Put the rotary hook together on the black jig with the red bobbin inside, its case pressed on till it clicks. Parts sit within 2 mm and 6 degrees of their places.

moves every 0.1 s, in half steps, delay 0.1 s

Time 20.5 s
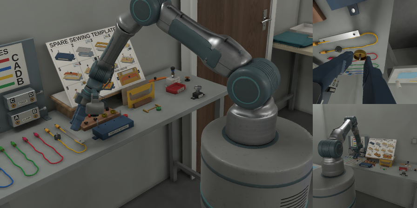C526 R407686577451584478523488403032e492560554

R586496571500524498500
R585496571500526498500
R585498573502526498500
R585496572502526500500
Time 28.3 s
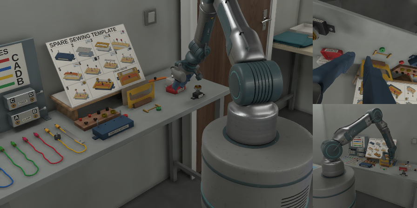C526 R503685660455585528432488428028e545555584

R408504436500462500500
R404504439500462500500
R401506445498464501500
R399506452498464501500
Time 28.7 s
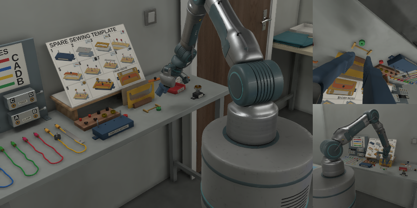C526 R483686648449585514455488412028e535557582

R399504459499464503500
R398504463501466502500
R398508465501468502500
R398516468499470502500
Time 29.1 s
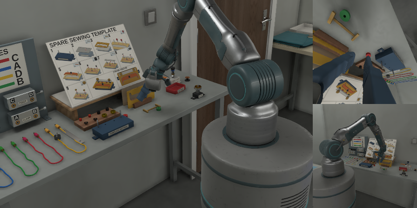C526 R460688639447585501479488403028e523563581

R410530474499474502500
R427542478500480502500
R456544486501488504500
R481536494500494504500
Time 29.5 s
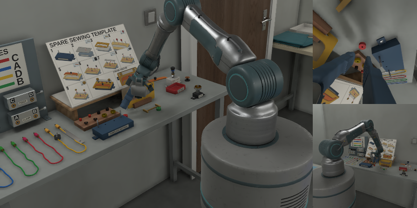C526 R444697635447584492494487401028e514575582

R498520498
hold
hold
hold
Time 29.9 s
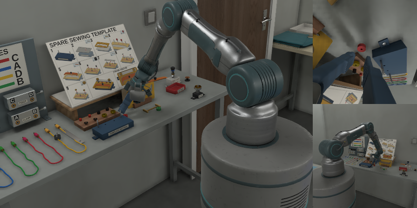C526 R444700635446584491495487401028e513577583

hold
hold
R504498500
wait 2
R502496500
